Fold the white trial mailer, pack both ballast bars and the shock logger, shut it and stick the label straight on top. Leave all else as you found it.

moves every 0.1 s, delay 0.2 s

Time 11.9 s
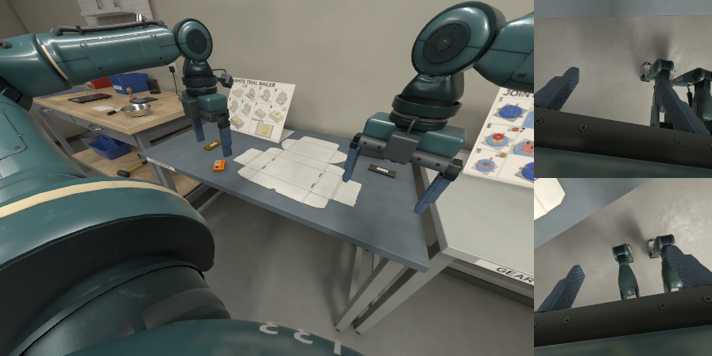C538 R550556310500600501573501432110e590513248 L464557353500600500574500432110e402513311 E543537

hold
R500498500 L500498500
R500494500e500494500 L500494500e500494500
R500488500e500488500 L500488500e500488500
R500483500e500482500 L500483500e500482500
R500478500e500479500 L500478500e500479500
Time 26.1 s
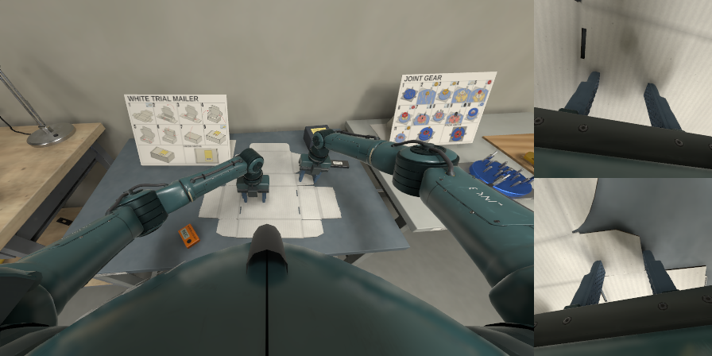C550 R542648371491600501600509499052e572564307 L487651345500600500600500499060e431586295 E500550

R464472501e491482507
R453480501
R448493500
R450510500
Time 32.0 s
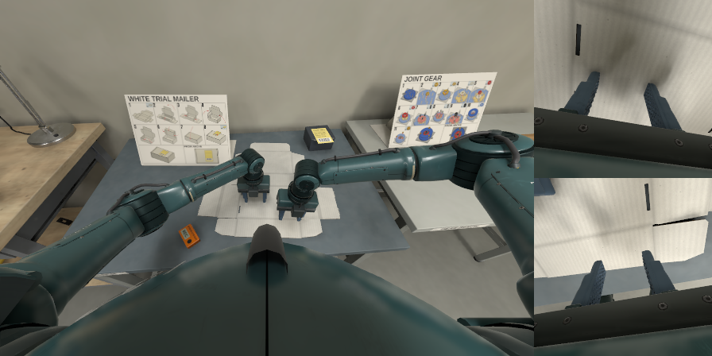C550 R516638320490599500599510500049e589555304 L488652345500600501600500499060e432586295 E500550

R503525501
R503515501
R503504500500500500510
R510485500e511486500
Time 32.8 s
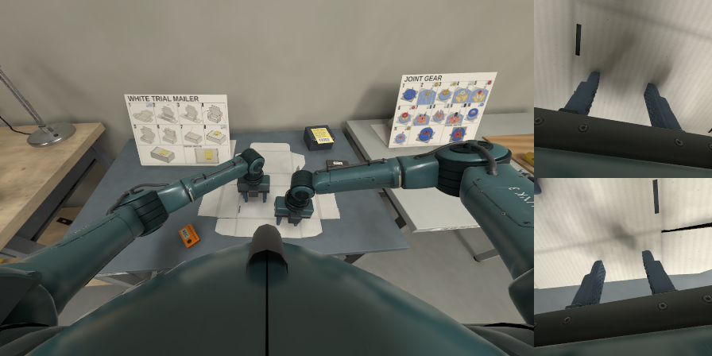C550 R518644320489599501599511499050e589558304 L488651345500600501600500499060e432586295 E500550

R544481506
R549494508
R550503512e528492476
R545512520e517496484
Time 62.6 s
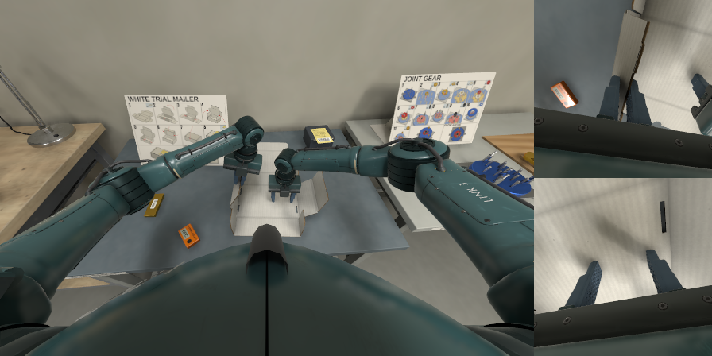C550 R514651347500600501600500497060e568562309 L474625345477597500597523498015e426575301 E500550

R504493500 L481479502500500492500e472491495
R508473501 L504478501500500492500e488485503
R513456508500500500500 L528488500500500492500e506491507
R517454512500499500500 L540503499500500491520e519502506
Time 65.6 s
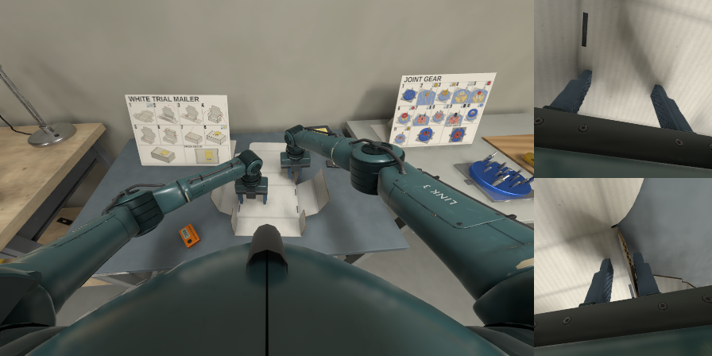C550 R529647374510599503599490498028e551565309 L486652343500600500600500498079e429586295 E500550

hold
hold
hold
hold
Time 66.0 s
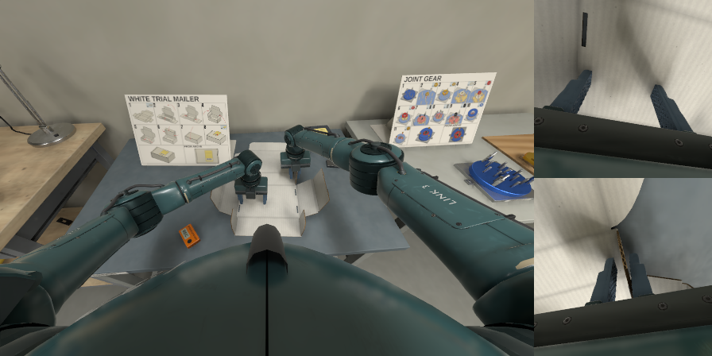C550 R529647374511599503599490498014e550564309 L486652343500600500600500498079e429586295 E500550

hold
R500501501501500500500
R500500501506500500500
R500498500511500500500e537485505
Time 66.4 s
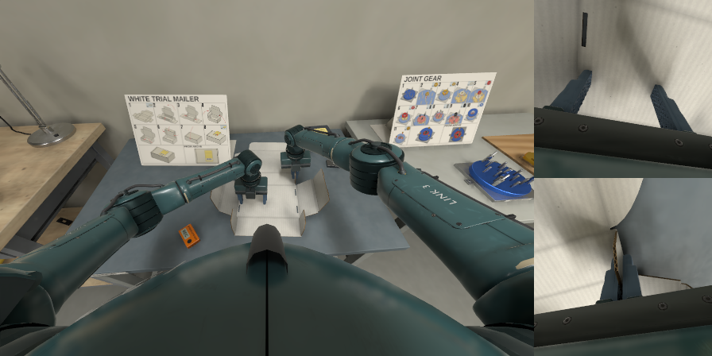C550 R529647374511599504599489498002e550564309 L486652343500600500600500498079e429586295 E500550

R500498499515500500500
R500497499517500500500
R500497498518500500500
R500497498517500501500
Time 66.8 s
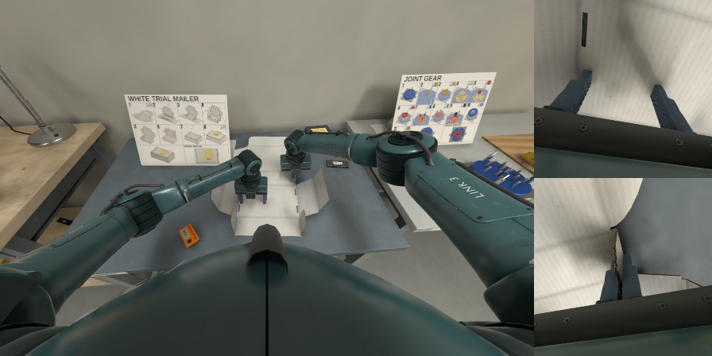C550 R529645373512596524599489496002e566558311 L486651343500600500600500498079e429586295 E500550

R500498497517500501500
R500498497517500500500
R500498496518500500500e510497498
R500498496517500500500e507501498
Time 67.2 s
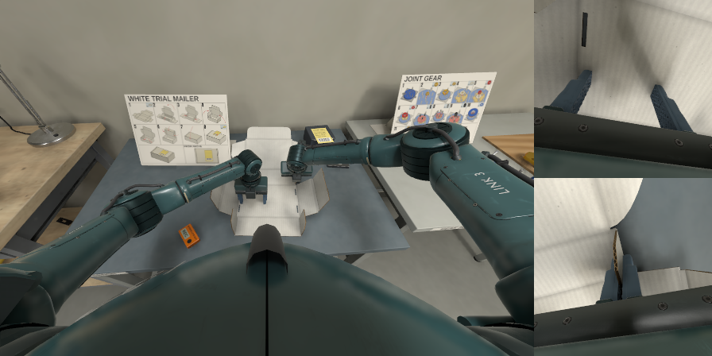C550 R529643372511589545599490494002e572555310 L486651343500600500600500498079e429586295 E500550

R500499496517500500500e506506497
R499499495517500500500e503511497
R499499495517500500500e503513496
R499499495517500500534e501514496
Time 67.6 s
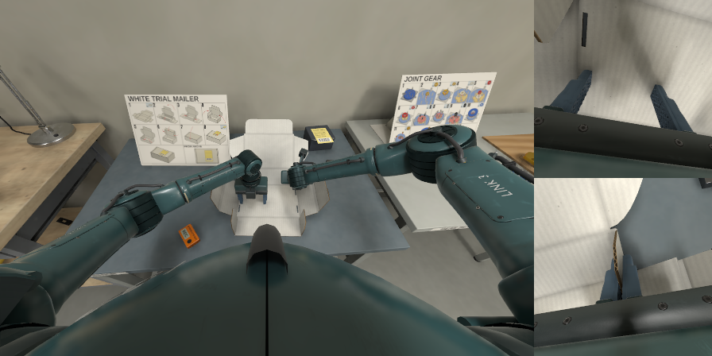C550 R529642370512574566599492492002e576556309 L486651343500600500600500498079e429586295 E500550

R499499496513500500500
hold
hold
hold
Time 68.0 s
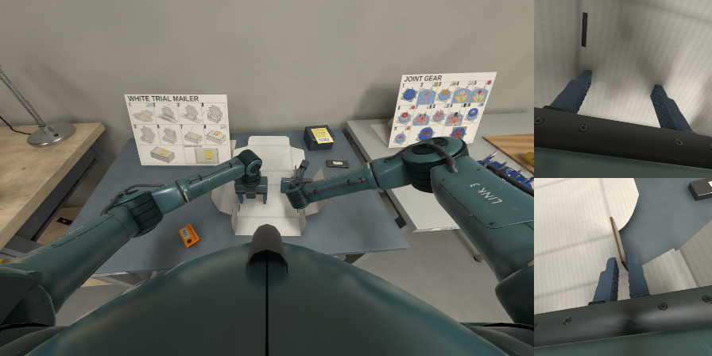C550 R529641368512558580599494490018e576561308 L486651343500600501600500498079e429586295 E500550

hold
R500501502500500500524
R500490503496499500500
R501474505489496501500
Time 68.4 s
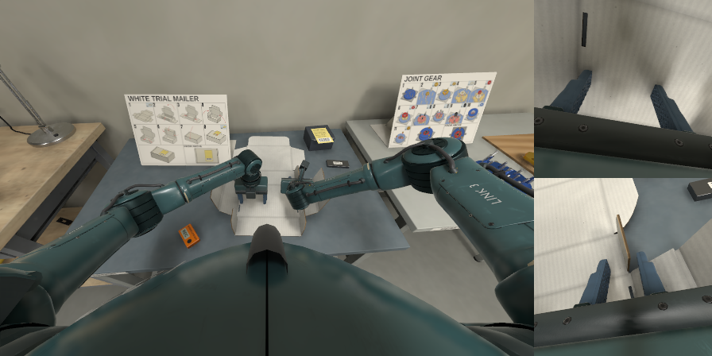C550 R529642368512558580599494490036e576561308 L486651343500600501600500498079e429586295 E500550

R501469506486493499500e515460504
R501478504486489496500
R501486503487487493500e509474500
R503487502487487492500e510483498
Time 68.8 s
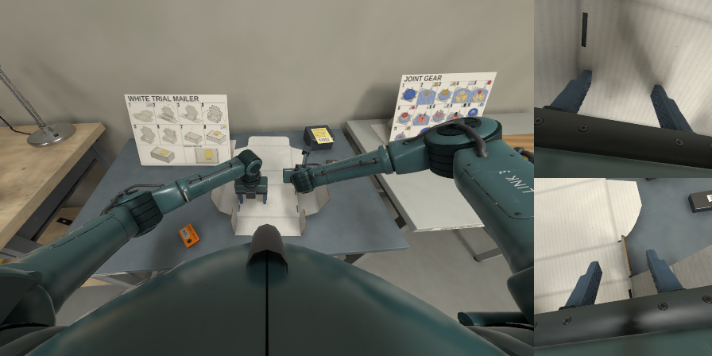C550 R528631369506570571600491501060e581548309 L486651343500600501600500498079e429586295 E500550

R503488502487487493500
R502489503488486493540
R503492503489485492500
R502494503489485492500
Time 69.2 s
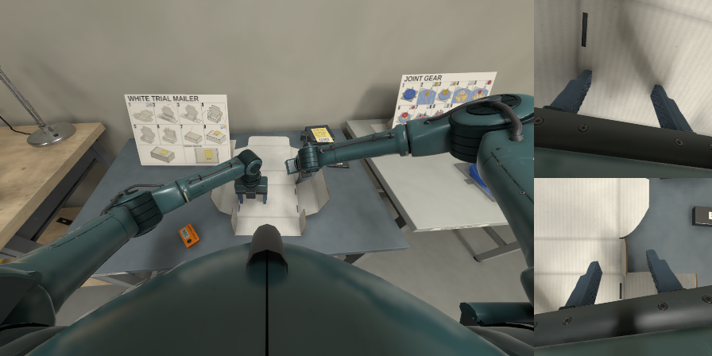C550 R529625369501581558596482523062e584540309 L486651343500600501600500498079e429586295 E500550

R501497503490484493500e500495500
R500499503491484494500
R501500503491484494500
R501499504491483494500
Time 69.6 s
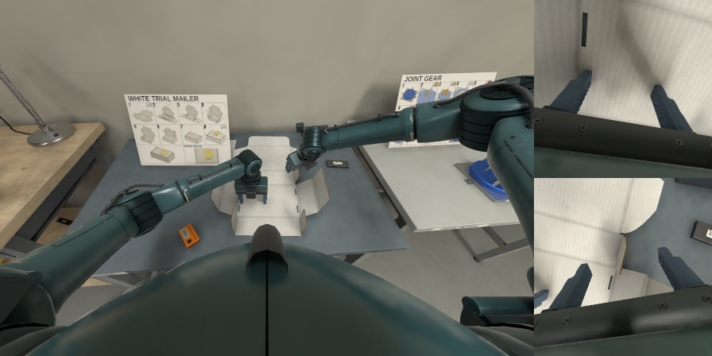C550 R530623370498589546586478546098e584537309 L486651343500600500600500498079e429586295 E500550

R501500504491483494500
R501501504491483493500
R501501503491483493500
R501501503491484494500
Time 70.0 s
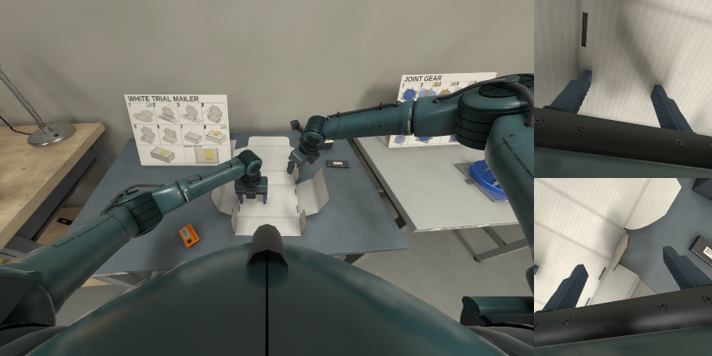C550 R530622371497594534570478568100e581536310 L486651343500600501600500498079e429586295 E500550

R501502503491484494500
R501502502491483494510
R501502502491483495500
R500503503492483496500
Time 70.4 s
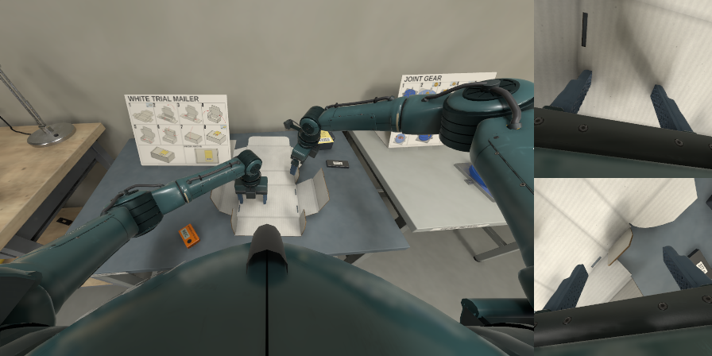C550 R530622371499597522552482583101e579538310 L486651343500600501600500498079e429586295 E500550

R500504503493482498500
R500504503493482499500
R500506502493482499500
R500506502493482498500
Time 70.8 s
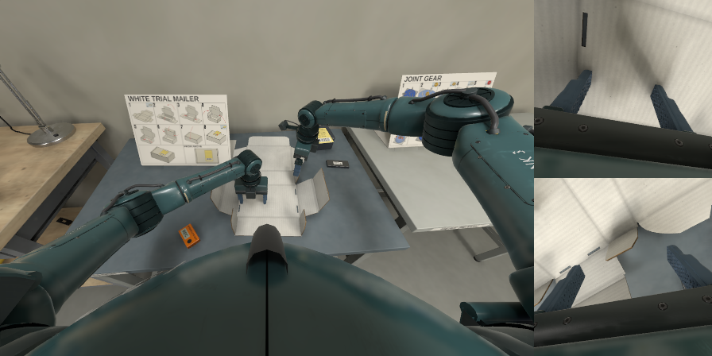C550 R530623372499600510525491596110e573542312 L486651343500600501600500498079e429586295 E500550

R500516502494484498500
R500528502495489499500
R500528501497494500500
R500515501
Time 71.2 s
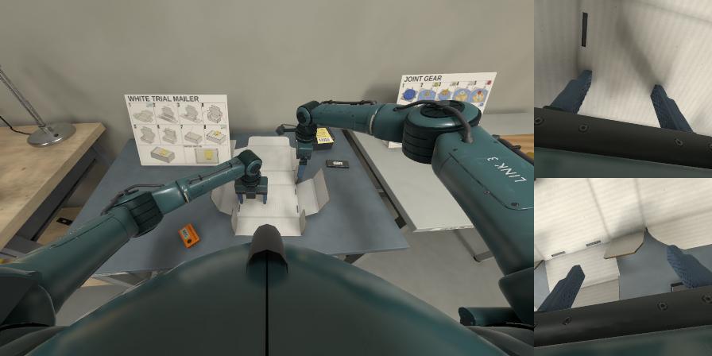C550 R530629372500600501504499600110e567549312 L486651343500600501600500498079e429586295 E500550

hold
hold
hold
hold
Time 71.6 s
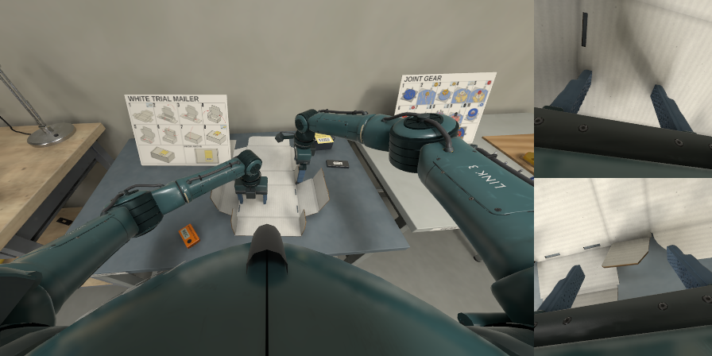C550 R530633372500600500502500600110e565552312 L486651343500600501600500498079e429586295 E500550

hold
R501502503
hold
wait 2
R500521498e495509499
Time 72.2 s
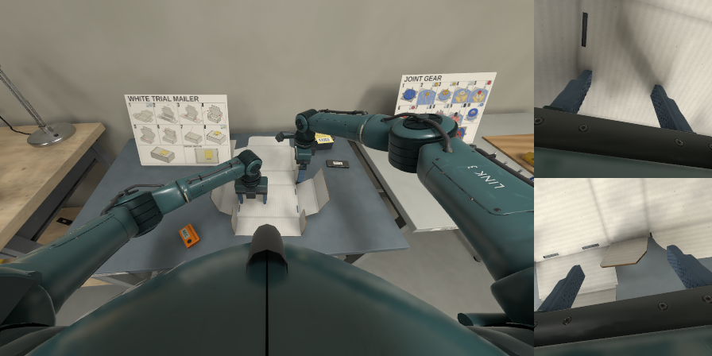C550 R530633372500600500502500600110e565552312 L486651343500600501600500498079e429586295 E500550

R500536495499499500500e489517498
R500528492e497512498
R500505493
R501490491
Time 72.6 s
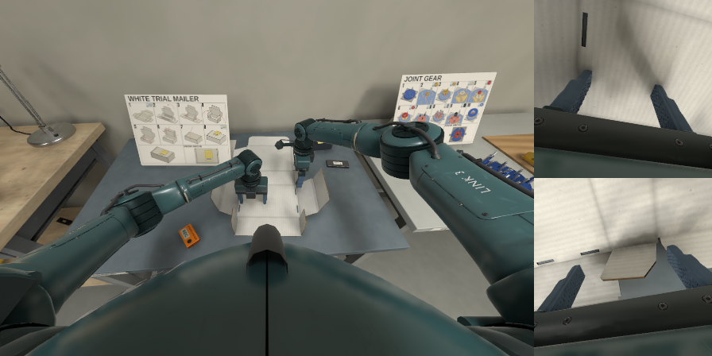C550 R530642371500600499501501600110e563555311 L486651343500600500600500498079e429586295 E500550

R501485487
R501484484498500500500
R500486482496500500500
R499488480493500500500
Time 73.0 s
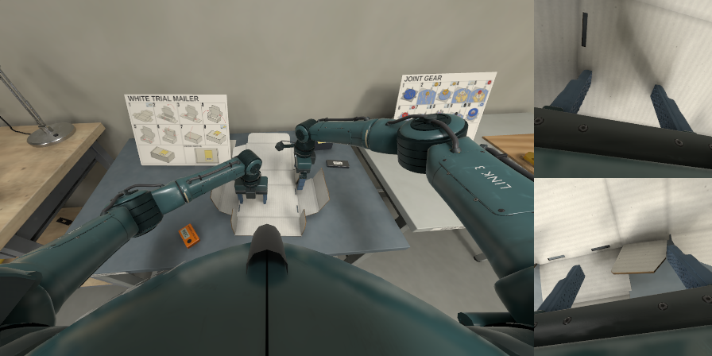C550 R530637366500600500501500600110e569551312 L486651343500600501600500498079e429586295 E500550

R500490478491500500500
R500494476489500500500
R500497475489500500500
R499501475490500500500e504499499
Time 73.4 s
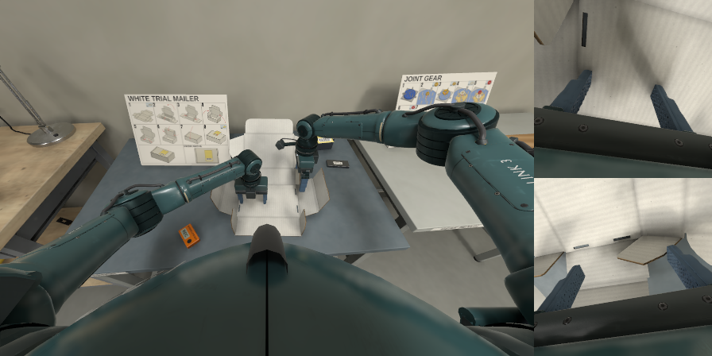C550 R530631358500600492501508600110e575546311 L486651343500600501600500498079e429586295 E500550

R499505475490500500500e501500500
R499509476490500500500
R499513478490500500500
R500514485491499500500
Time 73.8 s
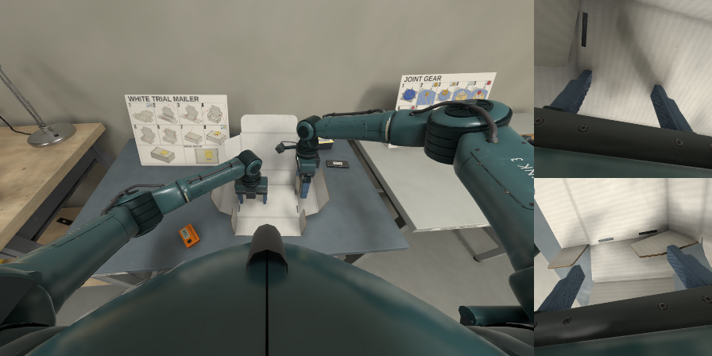C550 R530630348500598481501519598110e577545311 L486652343500600501600500498079e429586295 E500550

R500514491493499500500 L499509498499500503476
L499491497
L498471496500500503500e490489507
L498455498507499500500
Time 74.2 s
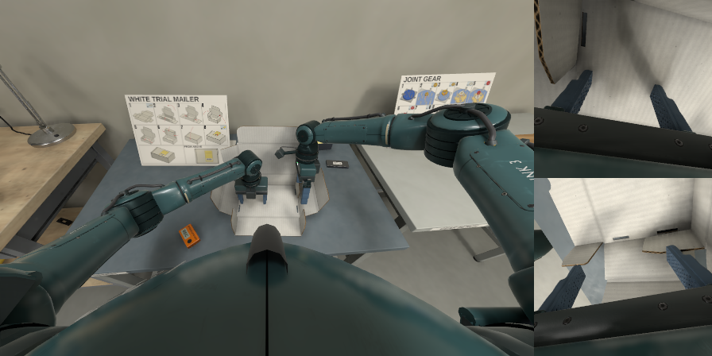C550 R529631343500597475502525597108e578546311 L486651343500600501600500498072e429586295 E500550

L496454496512499499500
L494458490515500499500
L492464485517500499500
L488481474517500501500
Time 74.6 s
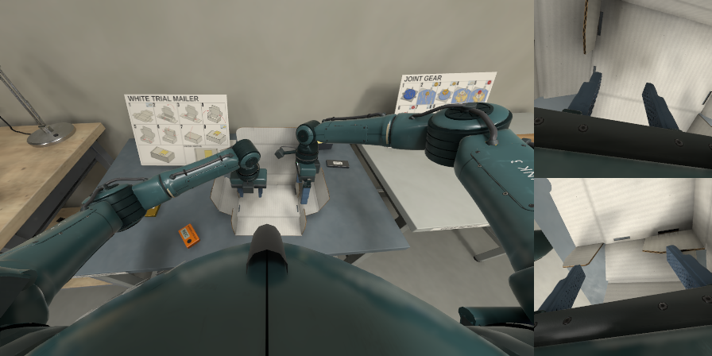C550 R529631343500597475502525597109e578546310 L484634340499599512600501499055e421582296 E500550

L484497464516500503500
L482506458515500503500
L482508458515501503500
L484513463513501503500e481508478
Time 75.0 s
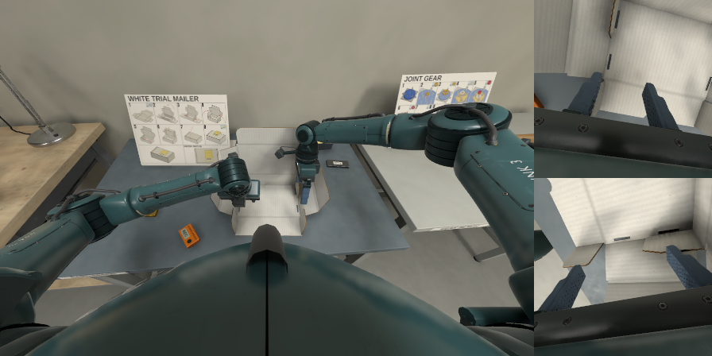C550 R529631343500597475502525597109e578546310 L478627325498592539600503500055e406583287 E500550

L487516471511500503500
L493512483506500502500
hold
hold
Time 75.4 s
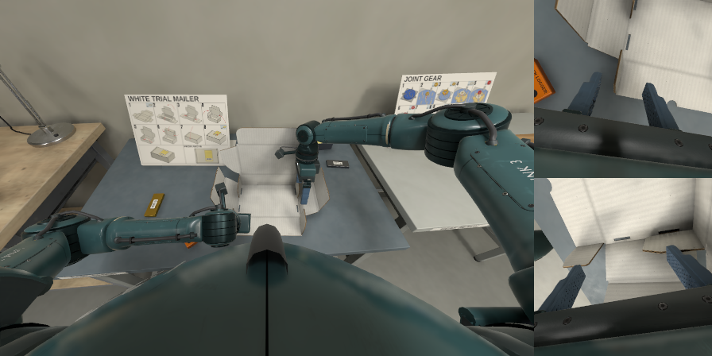C550 R529631343500597475502525597109e578546310 L473632312495585553600506500055e401587279 E500550

L500501502
hold
hold
L500502503
hold
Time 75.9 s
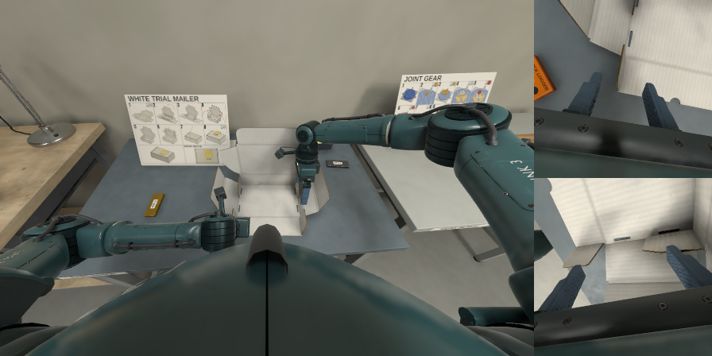C550 R529631343500597475501525597109e578546310 L473632312495585553600506500055e400587279 E500550

hold
L500501502
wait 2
L500515511500500501491
L500530521500500502473
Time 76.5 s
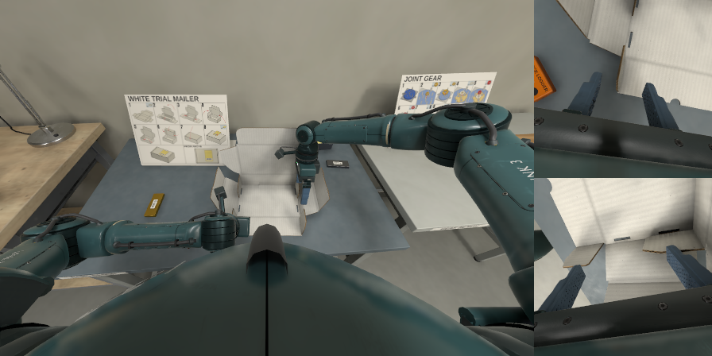C550 R529631343500597475501525597109e578546310 L473632312495585553600506499055e400587279 E500550

L500535523500500503500
L499529519500500503500
L500517511
L500507505e500498503
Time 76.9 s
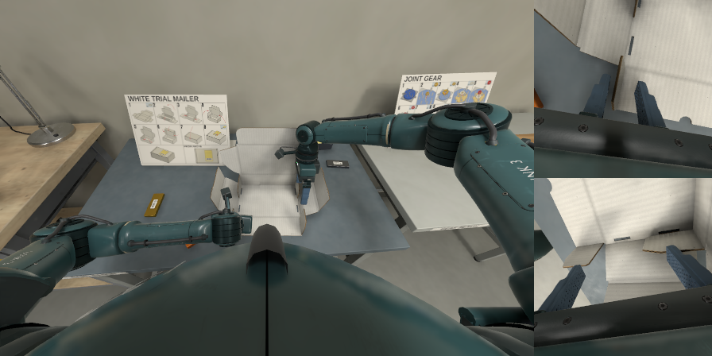C550 R529631343500597475501525597109e578546310 L473643320492584553600510500029e403589279 E500550

hold
L500500501500500500472
hold
L500501501
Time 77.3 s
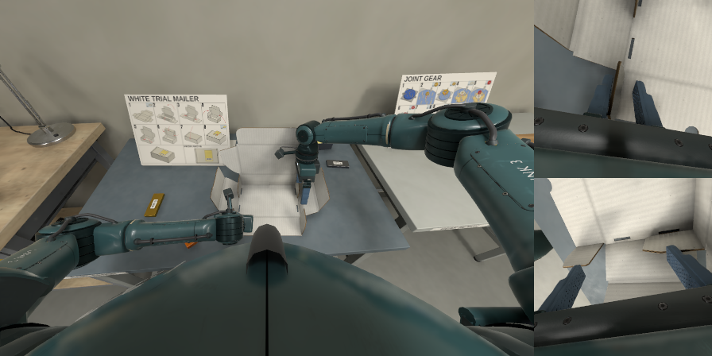C550 R529631343500597475501525597109e578546310 L473645321491584553599511500025e404589280 E500550

hold
hold
hold
L499501501498500500500
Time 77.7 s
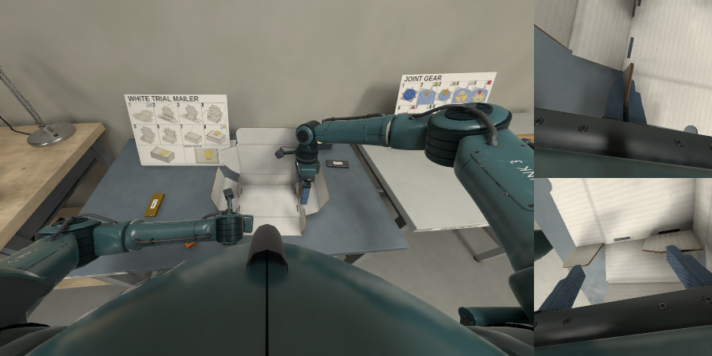C550 R529631343500597475501525597109e578546310 L473645321492584553599510499002e404589280 E500550

L499500503492500500500
L499499504485500501500
L500499505481500501500
L500499504481499500500
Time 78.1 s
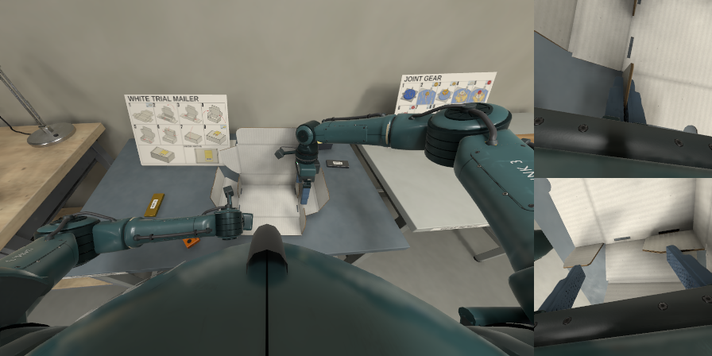C550 R529631343500597475501525597109e578546310 L473645322492589545599510498002e404587282 E500550

L500500504481499500500
L500500504480500500500
L500500505480500501500
L500501504480500501500
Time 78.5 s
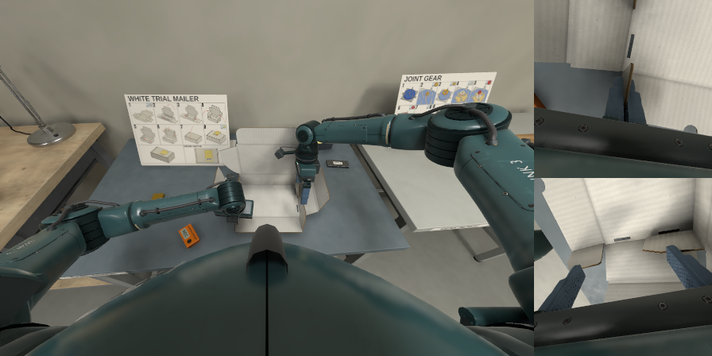C550 R529631343500597475501525597109e578546310 L473644324492598519599509496002e407585286 E500550

L500501504480500500500
L500501504480500500500
L500502504480500500500e518494513
L500502504480500500500
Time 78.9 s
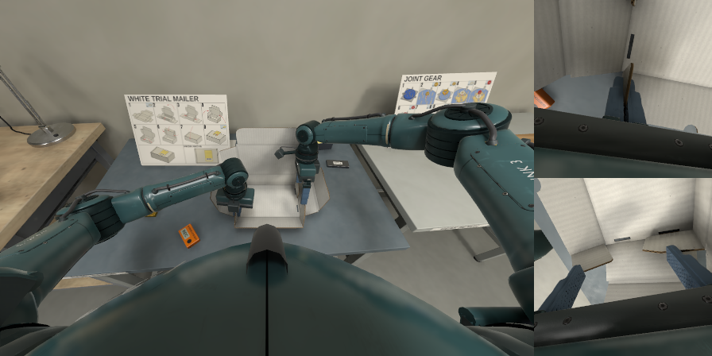C550 R529631343500597475501525597109e578546310 L473644326491599492599508493002e413583291 E500550

L500503504481500500500
L500503504481501501500
L500503504480501501500
L500503504481501500500
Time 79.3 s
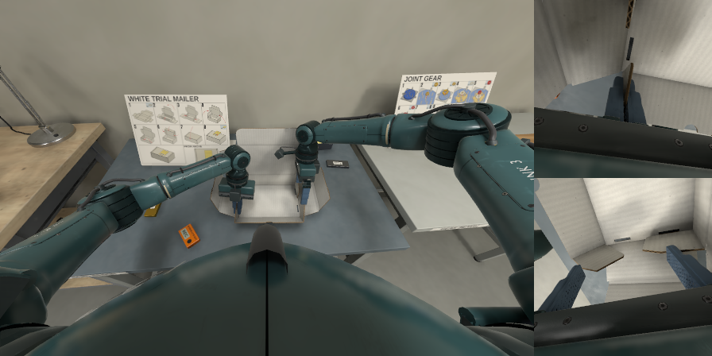C550 R529631343500597475501525597109e578546310 L473644328491594466599506492002e423581297 E500550

R501512499501500500500 L499503502488500500500
R502515499505500500500
R502516499508500500500
R502515500507500499500 L499502500499501500532
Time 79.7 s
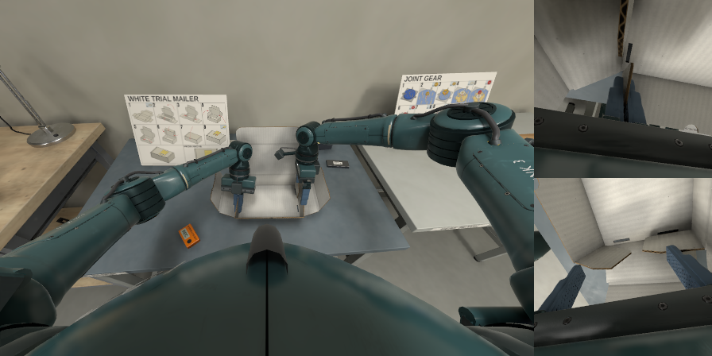C550 R529632343499598481501519598109e580545310 L473644329491587451599505491002e431580299 E500550

R503513500503500499500
hold
R502512500499500500500
hold
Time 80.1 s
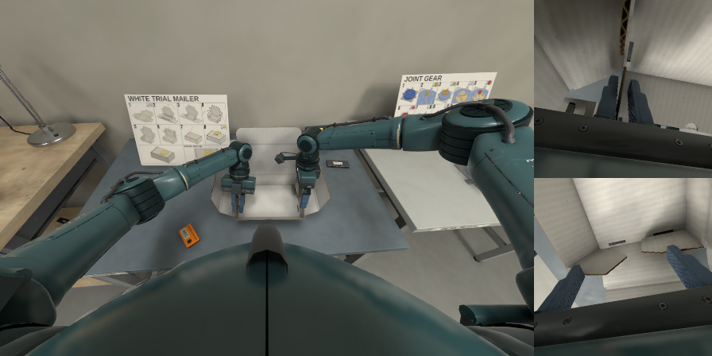C550 R529633343500599489501511599110e582544309 L473644328491587451599505490024e431580299 E500550

hold
R502512500499500500490 L500499502
R502512502500500500500 L500492506499498499500
R501513502501500499481 L501483511500497498526
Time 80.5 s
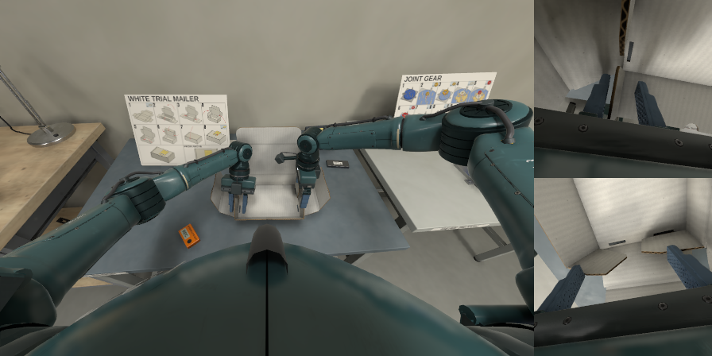C550 R529633343500599489501511599110e582544309 L473644328491587451599505490034e431580299 E500550

R500514504502500499500 L499472515501497499500e494484508
R499514505504499500481 L497466517504499499500e489477511
R499515506506499500500 L494471514510499499500e476482505
R498514505506500500486 L491480508515499499500e466491496
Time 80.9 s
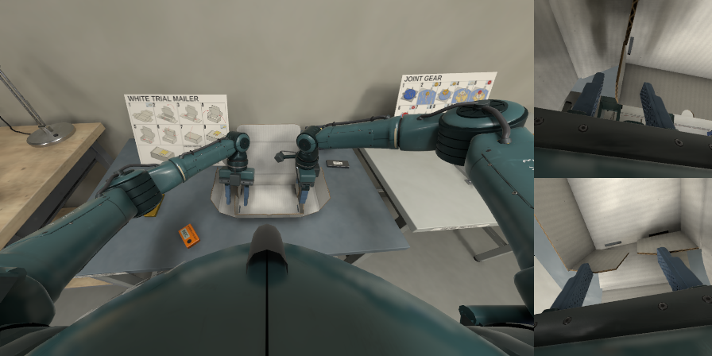C550 R529633345500600492501508600078e581545309 L472634334494588453600503494058e429574302 E500550

R498514505505500500500 L488483504518498498500e462495491
R498512504504500500500 L487481504518498498500
R500512503 L487480504518498498500
L486480505518499499500
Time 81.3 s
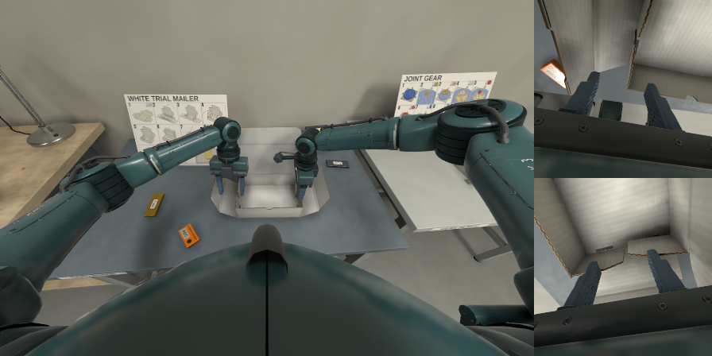C550 R528634348500600498501502600063e581545310 L468626336497596472600502496060e417571301 E500550

L485481506518499498500
L482483508518498498500
L474489512518499499500
L466494516518500500500
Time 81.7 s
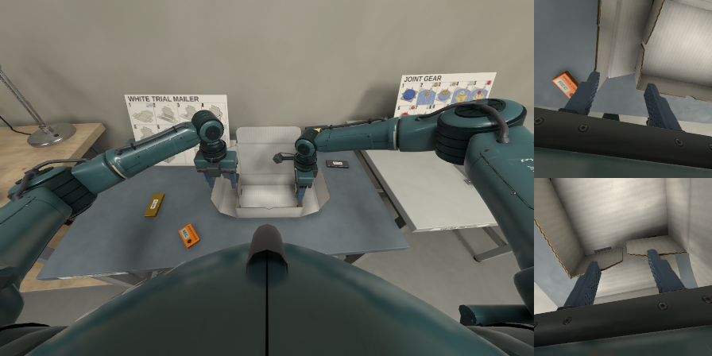C550 R528635348500600500501500600063e581544310 L462617337500600499600500498060e403568295 E500550

L459499520518500500500
L456502522518500500500
L458504521519500500500
L464507519519500500500
